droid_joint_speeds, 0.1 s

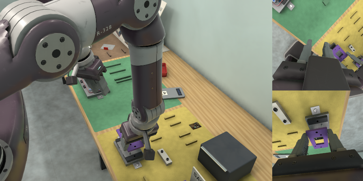R joints -16 71 -3 107 -85 -21 12, 415 -9 65, 0 36 -93, -100 1 0, 54. L joints -1 -10 92 81 17 -1 19, 381 186 147, 32 0 -95, 55 -82 18, 33. Torso joints 859. Base. Camera 185 -504 674, 35 72 -60, 90 -43 0

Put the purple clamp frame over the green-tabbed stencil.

[0.00, 0.00, 0.00, 0.00, 0.00, 0.00, 0.00, 0.54, 0.00, 0.00, 0.00, 0.00, 0.00, 0.00, 0.00, 0.65, 0.000, 0.000, 0.000, 0.00]
